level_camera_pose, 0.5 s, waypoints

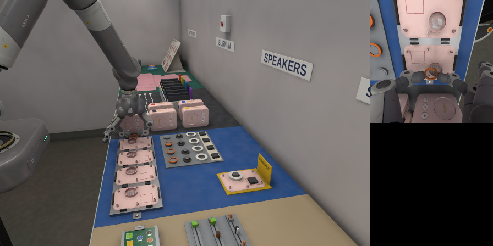R -225 466 914, -1 100 0, -99 -1 -15, 26, tips 0 -27 158, 30 114 166, 0 22 160, -30 118 163. Base. Camera 1307, -1 41 91, 100 2 0
R444616479499600500401499485026t500500500i500500500m500500500r500500500 B500500500

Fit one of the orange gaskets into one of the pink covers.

R441618478498600499401498485011t500502499m500498499
